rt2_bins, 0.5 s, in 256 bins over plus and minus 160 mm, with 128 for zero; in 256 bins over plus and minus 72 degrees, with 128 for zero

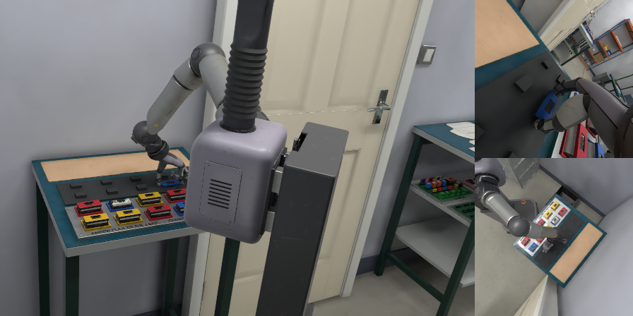R 345 -451 869, 0 0 -100, -70 -71 0, 58, tips 13 4 105, 20 74 106, 5 74 105, -9 34 55. Base. Camera -163 882 1626, 21 -89 -41, -95 -28 13

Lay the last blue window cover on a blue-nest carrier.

0 128 128 128 128 128 128 126 128 137 127 128 125 128 128 124 127 128 128 124 128 128 128
